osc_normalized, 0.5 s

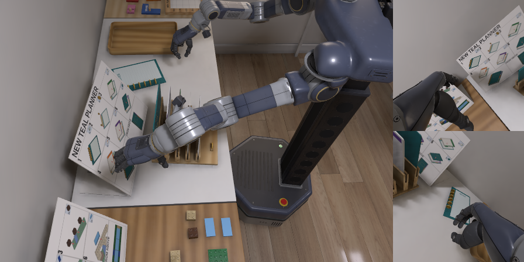R 536 -171 140, -2 0 -100, 96 26 -2, 16, tips 15 31 124, 24 61 126, 6 62 125, -10 40 66, -21 39 59. L 551 486 332, 0 1 -100, -100 0 0, 96, tips 15 12 123, 21 -106 124, 4 -106 125, -13 -107 122, -28 -104 102. Base. Camera 393 879 1075, 3 -57 -82, -99 -11 4

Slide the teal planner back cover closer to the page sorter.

[0.326, 0.159, -0.184, 0.002, -0.007, 0.159, 0.72, 0.000, 0.002, 0.005, 0.000, 0.014, 0.007, 0.000, -0.001, 0.007, 0.000, 0.000, 0.000, 0.000, 0.000, 0.000, -0.045, 0.328, 0.082, -0.018, 0.008, -0.017, -1.00, 0.000, 0.000, 0.000, 0.000, 0.000, 0.000, 0.000, 0.000, 0.000, 0.000, 0.000, 0.000, 0.000, 0.000, 0.000, 0.000, 0.000, 0.000]
